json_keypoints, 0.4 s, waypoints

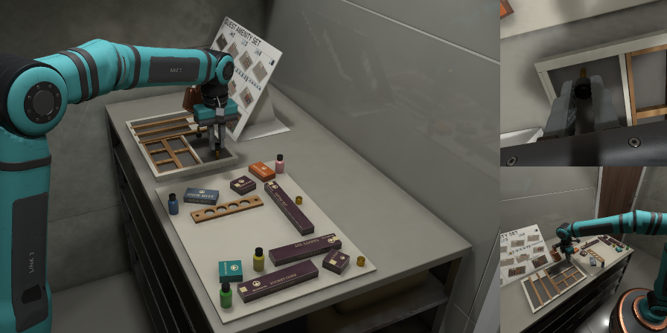R 590 447 65, 0 0 -100, -99 -12 0, 17. Camera 311 -718 744, 26 81 -53, 95 -31 1
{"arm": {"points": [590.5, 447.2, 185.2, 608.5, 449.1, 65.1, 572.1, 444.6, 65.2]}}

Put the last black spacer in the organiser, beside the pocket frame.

{"arm": {"points": [591.0, 447.5, 173.9, 600.8, 448.3, 53.9, 580.9, 445.9, 53.9]}}
